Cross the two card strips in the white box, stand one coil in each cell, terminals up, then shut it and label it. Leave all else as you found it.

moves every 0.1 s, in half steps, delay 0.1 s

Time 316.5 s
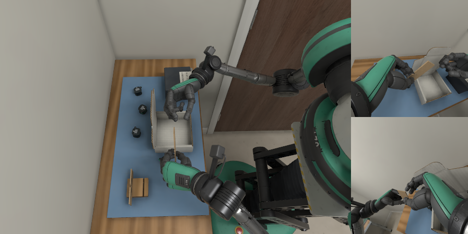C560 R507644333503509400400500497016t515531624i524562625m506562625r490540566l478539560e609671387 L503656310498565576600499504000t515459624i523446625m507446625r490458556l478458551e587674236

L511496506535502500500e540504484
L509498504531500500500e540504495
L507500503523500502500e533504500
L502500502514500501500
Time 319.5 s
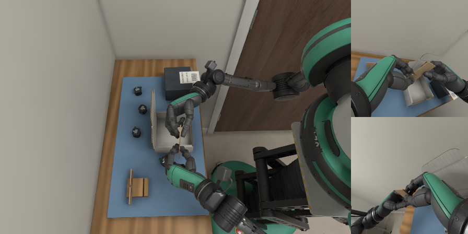C560 R507646320500510401400504501000t515539624i524554625m506554625r490540566l478539560e608672383 L505654311498542591600499503000t514460624i524447625m507447625r490457556l478458551e598675234

Rr500500497
Rr500500497l501500497
Rm500490495l500500498
Rr500500497l500500498
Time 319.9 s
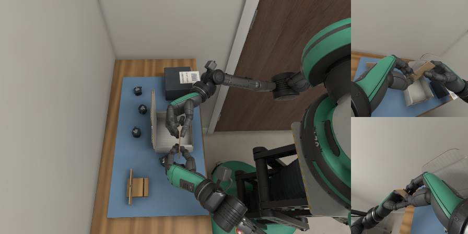C560 R507646320500510401400504501000t515540624i524554625m506553625r490540562l479540556e608672383 L505654311498542591600499503000t514460624i524447625m507447625r490457556l478458551e598675234

Rl500500498 Lt501487496i499504499m499507497
Lt500496499i500501500m500502499
Rr500501497l500501498 Lt500501500i500499500m500499500
Lt500501500m500499500
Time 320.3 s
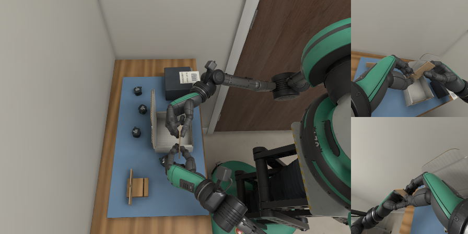C560 R507646320500510401400504501000t515540624i524553625m507553625r490540559l479540553e608672383 L505654311498542591600499503000t514460624i524446625m506446625r490457556l478458551e598675234

Lt500502500i500498500m500498500
Rr500501499l500501499 Lt500502500i500497500m500498500
Lt500506500i500494500m500494500r500501501l500501501
Lt501507500i500494500m500494500r500500503l500500503
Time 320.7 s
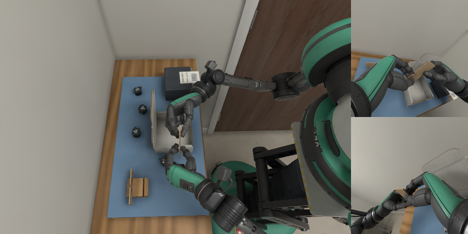C560 R507646320500510401400504501000t515540624i524554625m507553625r490541557l478541552e608672383 L505654311498542591600499503005t514463624i524444625m507444625r490457556l478458551e598675234

Rr499501499 Lm500495500r500501504l500501504
Lt500502500r500503504
L501498496i500499500r500502506l501503504
L502490479l501502503
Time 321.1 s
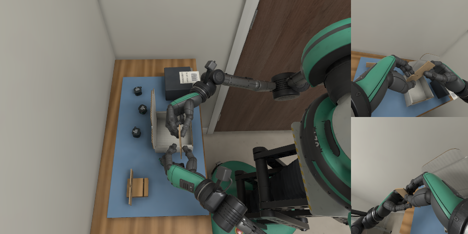C560 R507646320500510401400504501000t516540624i524554625m507553625r490542556l478542551e608672383 L505654311498542591600499503016t515469624i524438625m507438625r490459561l478459555e598675234

L499482460498500500500r500500504l501501503
L484484448486500501500
R500500502 L470494449473500499500r500500502l500500502
R499500516505496503500 L458506461465500498500r500500501
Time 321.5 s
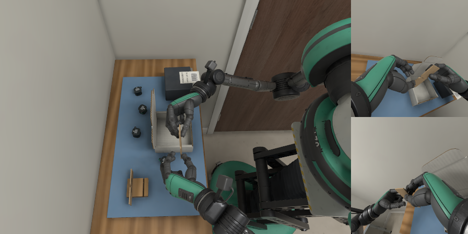C560 R507645320500510401400504501000t516540624i524554625m507553625r489542556l478542551e608672383 L504652303498548588600499503016t514469624i524438625m507438625r490460565l479461559e596674229

R498502535510492508500 L452516474461500499500
R498502543515488515500 L450520485461500499500
R498504545520484521500 L451522489461500499500l501500500
R498506541523482524500 L453522488459500499500
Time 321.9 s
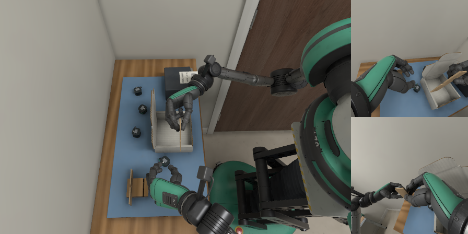C560 R507646327505518402400497494000t516540624i524554625m507553625r489542556l478542551e607671387 L494656297498569572600499503016t514469624i524438625m507438625r490460566l478461560e583669225

R497508537523480524500 L453522488459500499500
R498508535523480524500 L453522490461500499500
R498506535523480524500 L451524491461500499500
R500506535523482524500i499494498m498490495r500501499 L452524493461500499500
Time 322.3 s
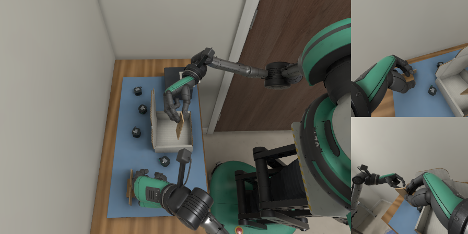C560 R507649335514536408404482479000t516540624i524554625m507553625r489542556l478542551e602668393 L484662294499587550600499503016t514469624i524438625m507438625r490460566l479461560e570664225

R500508533525482524500 L454524492461500499500
R500508531524480522500 L454526492459500499500
R500508531524480522500 L454528492460500501500
R500508531523480524500 L456532492464500501500
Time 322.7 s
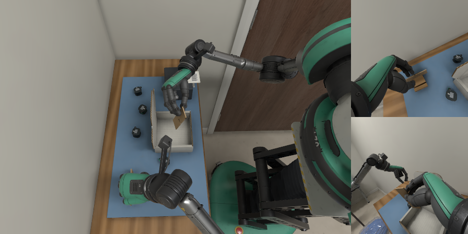C560 R507651342519553417412471462000t516540624i524554625m506552625r490543556l478542551e597664397 L474668291500597523600500502016t514469624i524438625m507438625r490460566l479461560e559657229

R502508530523482524500 L460534493467500500500
R501508528523482524500 L471536495476500500500
R501508528525480524500 L481532497484500501500
R501508528525480524500 L491522498
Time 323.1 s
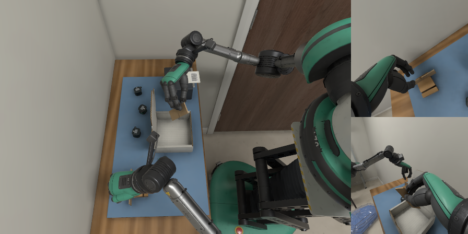C560 R507654349518569430424465445000t516540624i524554625m506552625r490543556l478542551e593661401 L467675289500600502600500502016t514469624i524438625m507438625r490460566l479461560e552653234

R502508530525482524500
R502508530523482524500
R504510530522480522500 L502498500
R504510530522480522500
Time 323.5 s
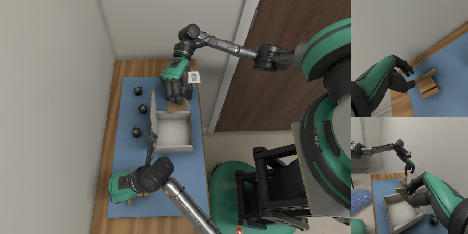C560 R507656355514581443437463432000t516540624i524554625m506552625r490543556l478542551e590657405 L466677289500600500600500502016t514469624i524438625m507438625r490460566l479461560e552653234

R501510528525480524500
R501510528525482524500
R503510528523482524500
R504510530523482524500
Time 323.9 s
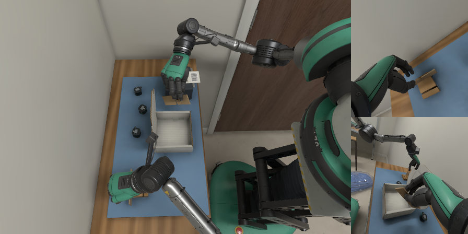C560 R507658361507591460454467418000t516540624i524554625m506552625r490543556l478542551e589654407 L466677289500600500600500502016t514469624i524438625m507438625r490460566l479461560e552653234

R504510530525480524500
R504510530525480524500
R504510530522480522500
R506512529522480522500
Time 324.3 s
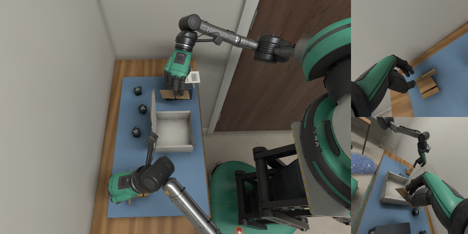C560 R507661369493597478473477407000t516540624i524554625m506552625r490543556l478542551e590651411 L466677289500600500600500502016t514469624i524438625m507438625r490460566l479461560e552653234

R506512529525482524500
R506512529525482524500
R504510530523482524500
R503512528522482522500
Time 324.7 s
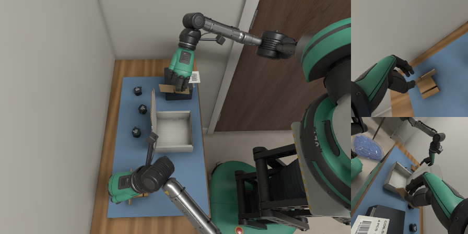C560 R508664376479597492489490401000t516540624i524554625m506552625r490543556l478542551e592649413 L466677289500600500600500502016t514469624i524438625m507438625r490460566l479461560e552653234

R503510526520484519500
R504508520515486515500
R503506514510490510500
R501502506505496505500
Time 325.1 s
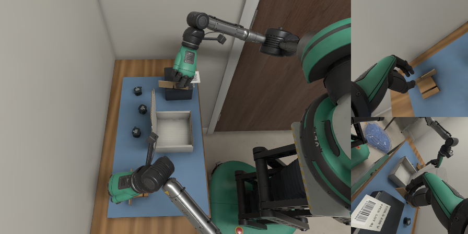C560 R508666381467594501501502400000t516540624i524554625m506552625r490543556l478542551e596648416 L466677289500600500600500502016t514469624i524438625m507438625r490460566l479461560e552653234

hold
hold
hold
L500514500
L500530498500498500500
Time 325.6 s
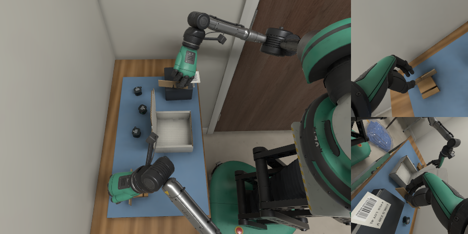C560 R508666382465594502502503400000t516540624i524554625m506552625r490543556l478542551e597647416 L466677289500600500600500502016t514469624i524438625m507438625r490460566l479461560e552653234

L502542498
Rt500516494 L502542498500498500500
L502538498
L500526500
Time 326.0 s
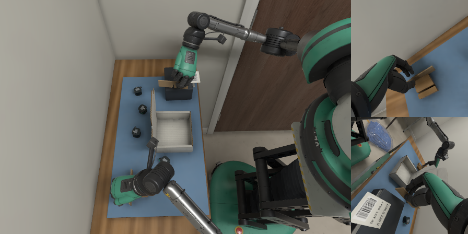C560 R508666382466594502502503400000t516540624i524554625m506552625r490543556l478542551e597647416 L466686289500600500600500504016t514469624i524438625m507438625r490460566l479461560e554655234

L500514500
hold
hold
L500500500t501497500i500502500m500503500
Lt501495500i500505500m500505500
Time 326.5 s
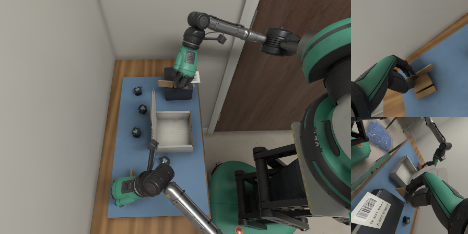C560 R508666382466594502502503400000t515540624i524554625m506552625r490543556l478542551e597647416 L466688289500600500600500504016t514469624i524438625m507438625r490460566l479461560e555656234

hold
Lt500495500i500505500m500505500
Lt500496500i500505500m500505500
Lt500496500i500505500m500505500
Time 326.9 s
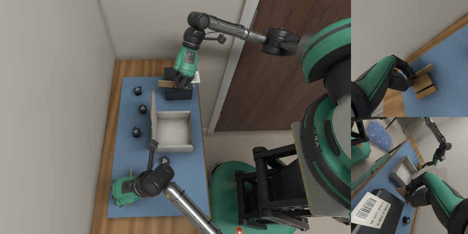C560 R508666382466594502502503400000t515540624i524554625m506552625r490543556l478542551e597647416 L466688289500600500600500504006t515464624i524443625m507443625r490460566l479461560e555656234

Lt500496500i500505500m500505500
Lt500497499i499501499m500502499
Lt501490496i498503498m499504497r500500498l500499498
Lt502483493i498506497m499506496r500500497l501500497
